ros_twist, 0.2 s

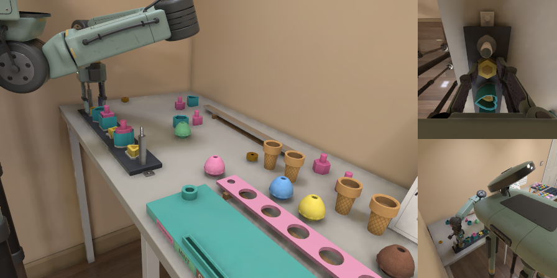R 422 233 41, -1 0 -100, 100 0 -1, 35. Base. Camera 176 -767 370, 55 73 -41, 82 -57 6

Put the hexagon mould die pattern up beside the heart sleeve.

twist: {linear: {x: 0.000, y: 0.001, z: 0.002}, angular: {x: 0.00, y: 0.00, z: 0.00}}
gripper: {position: 0.046}
cmd_vel: {linear: {x: 0.000, y: 0.000}, angular: {z: 0.00}}
